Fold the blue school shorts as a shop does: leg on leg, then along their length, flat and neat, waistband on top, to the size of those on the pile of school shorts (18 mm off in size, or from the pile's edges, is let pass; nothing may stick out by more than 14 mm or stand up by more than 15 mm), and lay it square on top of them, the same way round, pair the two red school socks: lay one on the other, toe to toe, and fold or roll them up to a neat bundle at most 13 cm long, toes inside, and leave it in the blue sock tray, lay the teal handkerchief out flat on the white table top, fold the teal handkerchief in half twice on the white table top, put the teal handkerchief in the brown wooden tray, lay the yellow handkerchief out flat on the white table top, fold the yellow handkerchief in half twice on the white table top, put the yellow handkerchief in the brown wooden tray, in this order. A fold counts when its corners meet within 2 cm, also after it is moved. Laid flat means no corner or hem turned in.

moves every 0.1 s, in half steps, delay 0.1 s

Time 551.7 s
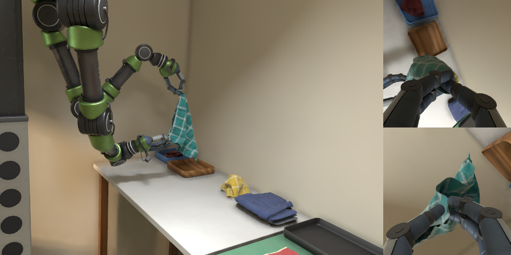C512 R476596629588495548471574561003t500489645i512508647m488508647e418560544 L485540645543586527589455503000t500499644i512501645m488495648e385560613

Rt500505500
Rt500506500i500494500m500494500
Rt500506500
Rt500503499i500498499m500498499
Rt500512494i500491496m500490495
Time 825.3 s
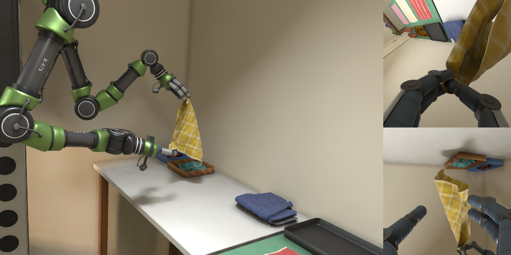C512 R477594579548529582414501550060t500461646i512538647m488538647e375553485 L493544624574551457505561579000t500504644i512500646m488497647e387561621

R487510492506506497500 L496504499475482498500
R487510494506506497500 L496504499475482498500
R487510494506506497500 L496506499476482500500
R487512492505506495500 L498506498476482500500
R489510492505506495500 L498504498476480500500
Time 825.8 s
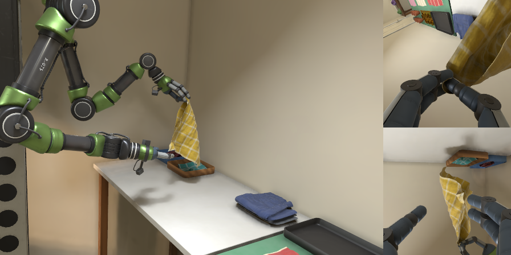C512 R475596577552524582416500554060t500461646i512538647m488538647e376553481 L493545624581542458495575566000t500504644i512500646m488497647e383562621

R487510492506506497500 L497504496476480500500
R487510492506506497500 L497504496476480502500
R487510492506506497500 L497504496476482502500
R489510492506506497500 L498504498476482502500
R489510494506504497500 L498504498476482502500
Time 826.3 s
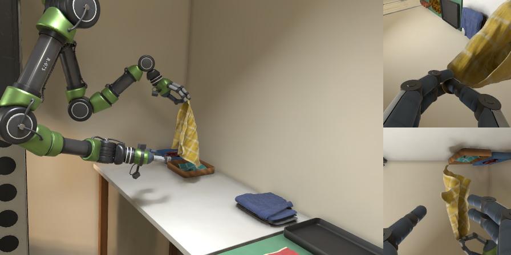C512 R472599575556520580418500558060t500461646i512538647m488538647e379552478 L493546624586536464486585551000t500504644i512500646m488497647e381563620

R491506495 L498504498476480502500
R493504497502502498500 L498504498476480502500
L498504498476480502500
L496504499476480504500
L497504496476480504500
